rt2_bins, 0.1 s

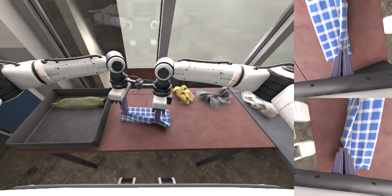R 383 -49 845, -18 3 -98, 97 -17 -18, 3. L 430 111 848, -12 2 -99, -98 16 12, 2. Base. Head 0 49. Camera 148 0 1277, 66 0 -75, 0 -100 0

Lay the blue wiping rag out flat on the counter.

0 131 128 128 129 137 132 255 130 128 127 130 138 130 254 128 128 128 128 128
